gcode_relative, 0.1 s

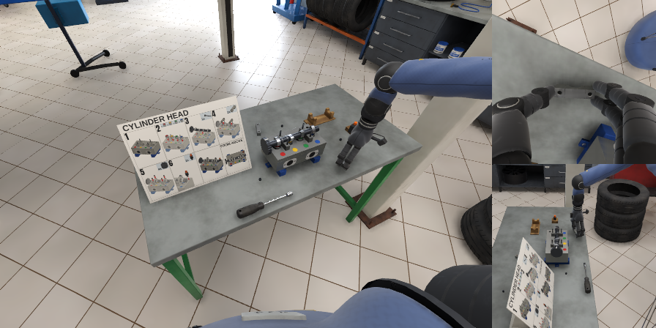R 650 -575 851, -1 2 -100, -54 84 2, 64, tips 0 -43 176, 15 43 178, -15 43 178. Base. Head -12 49. Camera 132 -26 1540, 64 -13 -76, -21 -98 -1

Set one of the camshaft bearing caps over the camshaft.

G91 G1 X5.7 Y9.3 Z16.9 A0.1 B-0.1 C3.8 S49.2
